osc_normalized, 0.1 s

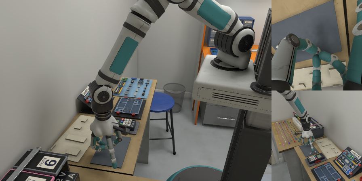R 447 386 40, 0 0 -100, 88 48 0, 9, tips 0 -12 133, 102 -33 138, 7 11 133, -8 10 133, -106 -35 135. Base. Camera 86 924 637, 35 -81 -47, -92 -40 0

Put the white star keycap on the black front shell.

[-0.022, -0.142, 0.006, 0.000, -0.001, -0.065, 1.00, 0.000, 0.000, 0.000, 0.000, 0.000, 0.000, 0.000, 0.000, 0.000, 0.000, 0.000, 0.000, 0.000, 0.000, 0.000, 0.000, 0.000, 0.000]
